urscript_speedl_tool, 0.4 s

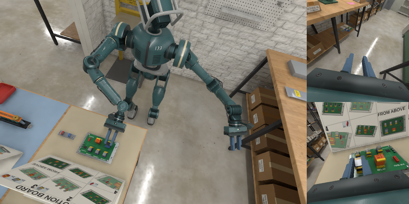R -134 830 264, -27 35 -90, -96 -1 28, 21. L 559 766 243, 11 54 -83, -99 -1 -14, 27. Base. Camera 888, 11 83 55, 99 -13 0

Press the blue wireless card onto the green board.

speedl(in_tool([-0.002, 0.002, 0.004, 0.00, 0.00, 0.00]), a=5) # right
rq_move(255) # right
speedl(in_tool([0.000, 0.000, 0.000, 0.00, 0.00, 0.00]), a=5) # left
rq_move(193) # left
set_base([0.000, 0.000, 0.000])
